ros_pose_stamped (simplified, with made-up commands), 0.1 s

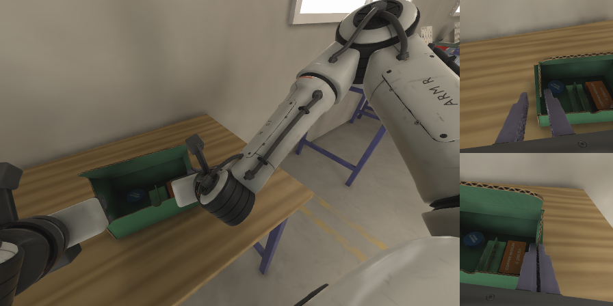R 496 -108 107, 83 0 -56, -1 -100 -2, 2. L 468 120 139, 79 0 -62, 4 -100 5, 30. Base. Camera 145 -40 456, 69 -36 -63, -47 -88 0
right_pose: {position: {x: 0.4955, y: -0.1080, z: 0.1072}, orientation: {x: -0.883, y: 0.010, z: -0.469, w: 0.006}}
right_gripper: {position: 0.0018}
left_pose: {position: {x: 0.4678, y: 0.1201, z: 0.1390}, orientation: {x: 0.899, y: 0.029, z: 0.437, w: 0.016}}
left_gripper: {position: 0.0298}
base: {forward: 0.0000, left: 0.0000, turn_left: 0.000}

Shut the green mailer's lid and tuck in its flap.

right_pose: {position: {x: 0.4955, y: -0.1079, z: 0.1066}, orientation: {x: -0.884, y: 0.012, z: -0.468, w: 0.009}}
right_gripper: {position: 0.0000}
left_pose: {position: {x: 0.4803, y: 0.1573, z: 0.1634}, orientation: {x: 0.914, y: 0.133, z: 0.380, w: 0.051}}
left_gripper: {position: 0.0328}
base: {forward: -0.0001, left: -0.0001, turn_left: 0.000}
